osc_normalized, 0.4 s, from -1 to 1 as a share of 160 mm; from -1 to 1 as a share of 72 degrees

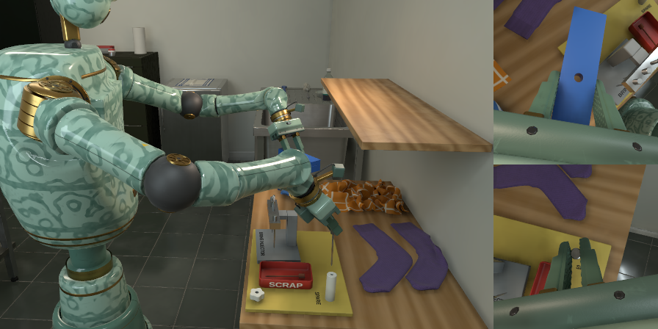R 631 -238 213, 59 16 -79, 27 -96 0, 12. L 643 177 245, 28 -54 -80, -89 -46 0, 39. Base. Camera 312 -1068 696, 12 93 -35, 99 -13 0

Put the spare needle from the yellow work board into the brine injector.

[-0.189, 0.433, 0.262, -0.006, 0.003, 0.156, 0.83, 0.000, 0.000, 0.000, 0.000, 0.000, 0.000, 0.43, 0.000, 0.000, 0.000]
